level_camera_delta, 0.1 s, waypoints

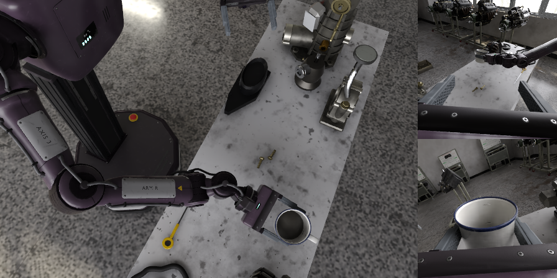R 224 856 172, 87 20 -46, -50 29 -82, 80. L 115 634 636, 14 33 -93, -99 3 -14, 110. Camera 1747, 1 90 44, 100 -1 0

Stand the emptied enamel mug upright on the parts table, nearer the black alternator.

R500513498479496508480 L501500500500500500500
